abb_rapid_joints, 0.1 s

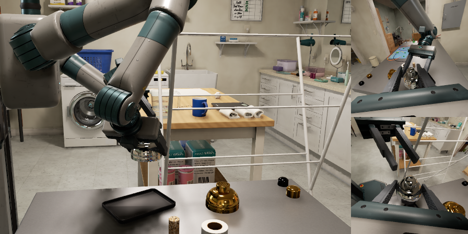R joints 117 27 121 126 74 91 -17, 348 -434 122, 42 67 -61, 85 -53 0, 84. L joints 53 -10 -80 115 23 -54 34, 341 -402 204, 11 -95 -29, -99 -12 0, 50. Torso joints 730. Camera 133 -1308 418, 31 92 -22, 95 -32 1
T_ROB_R: MoveAbsJ [116.9,27.4,121.0,125.9,74.0,90.7,-16.9], vmax, fine, tool0;
T_ROB_R: g_MoveTo 84.4;
T_ROB_L: MoveAbsJ [52.6,-9.7,-79.9,115.1,23.0,-53.7,33.6], vmax, fine, tool0;
T_ROB_L: g_MoveTo 49.9;
Set_torso [730.4];

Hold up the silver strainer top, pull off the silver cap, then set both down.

T_ROB_R: g_MoveTo 74.6;
T_ROB_L: MoveAbsJ [50.1,-12.0,-82.1,108.1,20.8,-48.7,32.0], vmax, fine, tool0;
